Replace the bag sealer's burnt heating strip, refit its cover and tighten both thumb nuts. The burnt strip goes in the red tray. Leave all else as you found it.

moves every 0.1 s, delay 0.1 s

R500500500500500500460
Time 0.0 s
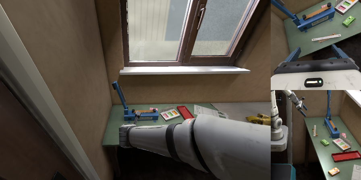C530 R497624337507578562596512474110e547521251

R501500502500504503460
R504500506499510508460
R506500510499517514460
R509500513499523518460
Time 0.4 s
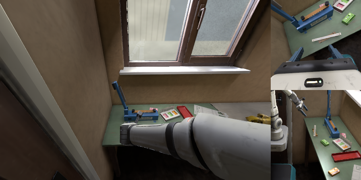C530 R498625339507579561590521462080e546521251

R511501516498529522464
R512501519498535525500
R513500521498538526500
R513501520498539526500
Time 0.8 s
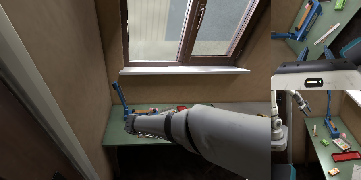C530 R503625347507583555553544427044e543521253

R513500520498539526500
R513501520498540525500
R514500521497541524500
R513500521497541523500
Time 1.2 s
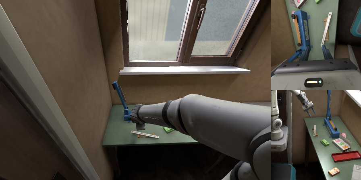C530 R508625355505587549489549414044e540521258

R513500520497541522500
R513501520497541521500
R514501520497542520500
R513500521497543520500
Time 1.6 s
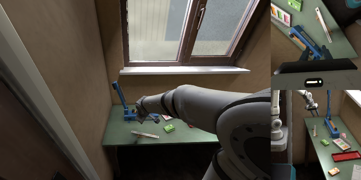C530 R515625364505591541424530442044e538521265

R513500521497543519500
R513500521497543518500
R513500520497544517500
R513500520497544516500
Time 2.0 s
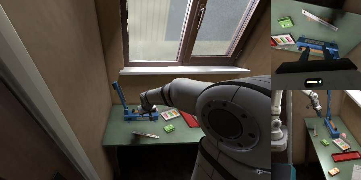C530 R519625372504594535401508489044e536523274

R513500520497544515500
R513500521496545515500
R513500521496545514500
R514500521496545513500
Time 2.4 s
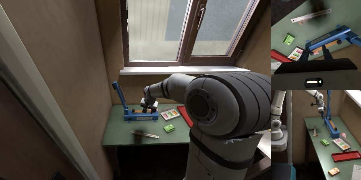C530 R524626380503596527414489549044e536525283

R514500521496545512500
R513500520496546511500
R513500520496546510500
R513500520496546509500
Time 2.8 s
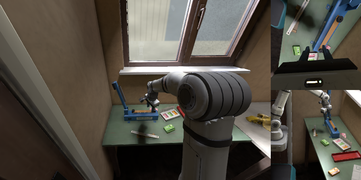C530 R530626389502598519463483591044e537528293

R514500521496546508500
R513500521496547507500
R513501520496547507500
R513503519496547506500
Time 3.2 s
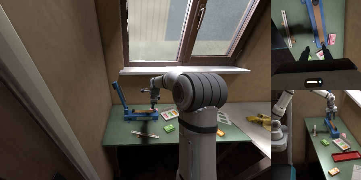C530 R535626397501599512527488595044e539533303

R513507519495547505500
R511510519495547504500
R510515517495546503500
R510518514495544502500
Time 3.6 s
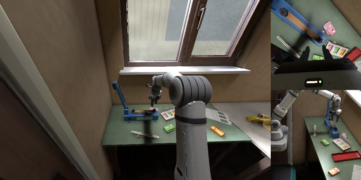C530 R540630404500600504580497559044e541539314

R508518511496536501500
R505513508498525500500
R502507503499514500500
hold
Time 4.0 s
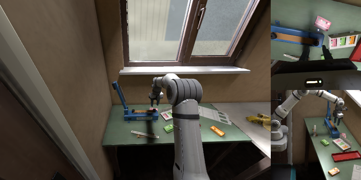C530 R543636408500600500597500524044e542544320

hold
R500500500
hold
R500501500500500500491
R500504499
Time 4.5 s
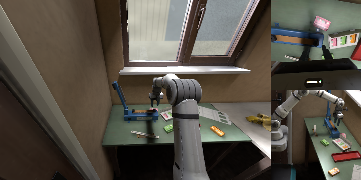C530 R543636408500600500597500524037e542544320

R500509499
R501518499
R501524499
R501526498
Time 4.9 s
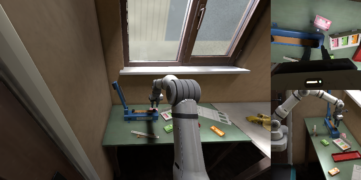C530 R543642407500600500597500524035e542546322

R501522499
R501517499
R500512499
R500506500
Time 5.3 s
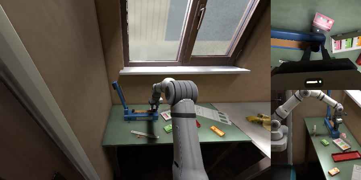C530 R543650407500600500597500524035e542548324

hold
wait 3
R500500500500500500488
hold
hold
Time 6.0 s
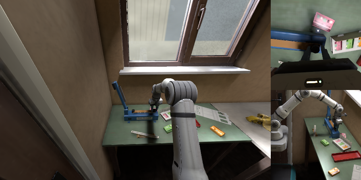C530 R543650407500600500597500524032e542548325

hold
hold
R500499500500491500500
R500499499500477500500
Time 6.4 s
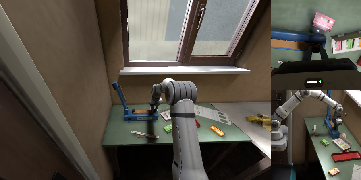C530 R543650407500600500597500524027e542548325

R500499499500461500500
R500499499500450500500
R499499499500444500500
R499499499500442501500
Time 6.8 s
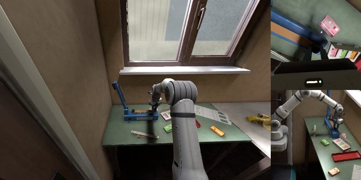C530 R543650407500600500569500572027e542548324

R499499499500442501500
R499499499500442501500
R499499499500442501500
R499499499500442501500
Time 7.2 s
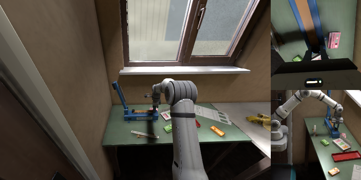C530 R543650407501600500496500600027e542548324

R499499499499442501500
R499499499499442501500
R499499499499442501500
R499499499499441501500
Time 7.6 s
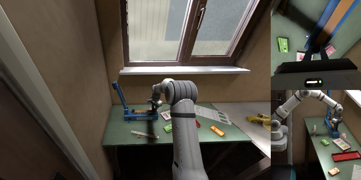C530 R543650407500600501419500558027e542548324

R499499499499441500500
R499499499499442500500
R500499499499442500500
R500499499499442500500
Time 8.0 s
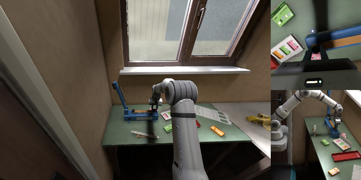C530 R543650407500600501400500491027e542548324

R500499499499442500500
R500499499499442500500
R500499499499442500500
R500499499499442500500
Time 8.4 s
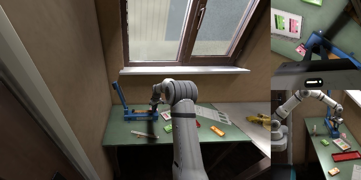C530 R543650407500600501438500422027e542548324

R500499499500442500500
R500499499500442500500
R500499499500442500500
R500499499500442500500
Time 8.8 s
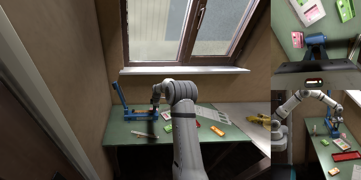C530 R543650407500600500523501403027e542548324

R500499499500441500500
R500499499500441500500
R500499499500447500500
R500499499500455500500
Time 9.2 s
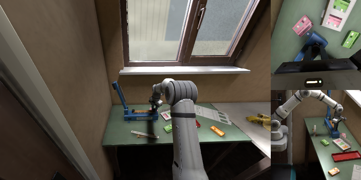C530 R543650407500600500581500441027e542548324

R500499499500469500500
R500499499500485500500
hold
hold
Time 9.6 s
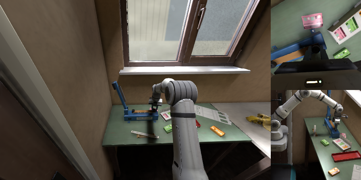C530 R543650407500600500597500474027e542548324

R500499499500500500510
R500499499500500500509
R500499499500501500500
hold
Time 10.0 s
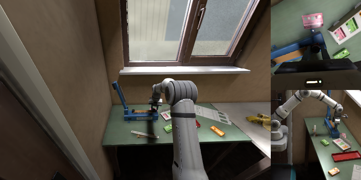C530 R543650407500600500597500474037e542548324

R500499500500504500500
R500499500500516500500
R500499500500531500500
R500500500500545500500
